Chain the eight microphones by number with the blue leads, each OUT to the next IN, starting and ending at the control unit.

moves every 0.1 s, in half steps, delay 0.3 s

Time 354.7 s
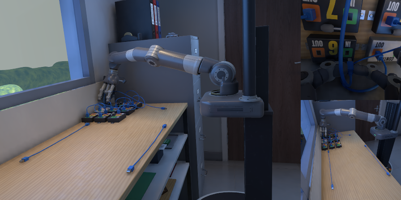C511 R423575675476597492475486404006t500483658i530594676m500513659r470595676e508508609

R500528502
R500522500
R500514500
R498514500
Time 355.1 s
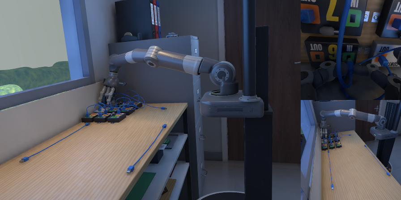C511 R423581675476597494476488404006t500483658i530594676m500513659r470595676e506509607

hold
hold
R498514498
R498518498
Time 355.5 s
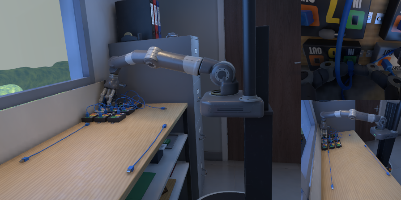C511 R424583676476597495475489404006t500483658i530595676m500513659r470595676e506510606

R496526498498498500500
R496532498496498500500
R496538498496500500500
R496546498496500500500
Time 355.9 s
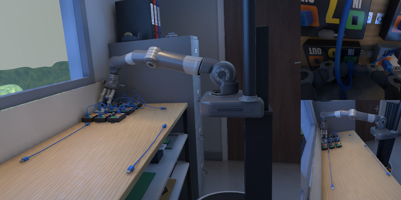C511 R424583676476597494476488404006t500483657i530596675m500513659r470595676e506510607

R496548498496498500500
R496548498496498498500
R496540496502498498500
hold
